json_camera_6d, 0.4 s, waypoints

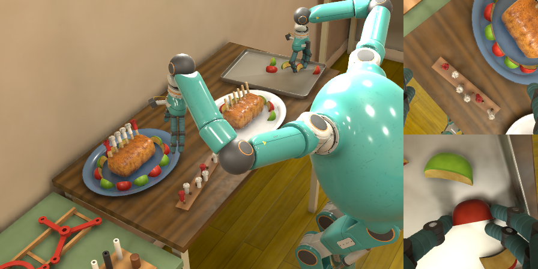R 424 -296 2280, 6 79 61, 74 -45 51, 39, tips 0 -29 146, 12 30 147, -12 24 146. L -91 -5 1591, -16 78 61, -26 -63 73, 126, tips 0 75 145, 12 -74 147, -12 -74 147. Base. Camera 2048, -6 -79 -61
{"right": {"position": [0.424, -0.296, 2.280], "rotation": [-0.675, -0.417, 0.609, 0.735, -0.446, 0.510], "gripper": 0.039, "thumb": [0.000, -0.029, 0.146], "index": [0.012, 0.030, 0.147], "middle": [-0.012, 0.024, 0.146]}, "left": {"position": [-0.091, -0.005, 1.591], "rotation": [-0.953, 0.043, -0.299, -0.258, -0.629, 0.733], "gripper": 0.126, "thumb": [0.000, 0.075, 0.145], "index": [0.012, -0.074, 0.147], "middle": [-0.012, -0.074, 0.147]}, "base": [0.000, 0.000, 0.000]}

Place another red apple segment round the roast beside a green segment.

{"right": {"position": [0.425, -0.296, 2.281], "rotation": [-0.675, -0.415, 0.610, 0.735, -0.447, 0.510], "gripper": 0.025, "thumb": [0.000, -0.022, 0.144], "index": [0.012, 0.023, 0.145], "middle": [-0.012, 0.024, 0.146]}, "left": {"position": [-0.091, -0.005, 1.592], "rotation": [-0.953, 0.043, -0.299, -0.259, -0.629, 0.733], "gripper": 0.126, "thumb": [0.000, 0.075, 0.145], "index": [0.012, -0.074, 0.147], "middle": [-0.012, -0.074, 0.147]}, "base": [0.000, 0.000, 0.000]}
